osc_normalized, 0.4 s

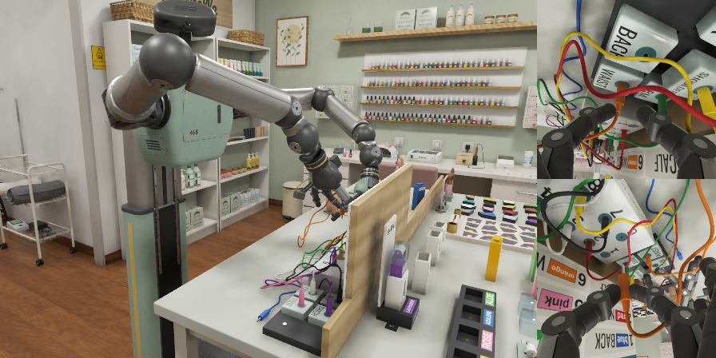R 584 23 1032, 26 53 -81, -88 47 3, 5, tips 0 -14 145, 23 78 145, 0 9 146, -23 78 145. L 605 203 932, 17 -57 -81, 94 34 -4, 20, tips 0 19 145, 23 -101 130, 0 -18 147, -23 -101 131. Base. Camera 915 -890 1323, -51 83 -23, 85 52 1

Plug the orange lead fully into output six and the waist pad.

[0.072, 0.139, -0.028, 0.010, -0.005, 0.003, 1.00, 0.000, 0.000, 0.000, 0.000, 0.000, 0.000, 0.000, 0.000, 0.000, 0.000, 0.000, 0.000, 0.121, 0.226, 0.185, 0.027, 0.006, -0.020, 0.69, 0.000, -0.011, 0.000, 0.000, -0.004, -0.006, 0.000, 0.008, -0.004, 0.000, -0.012, -0.014, 0.000, 0.000, 0.000]
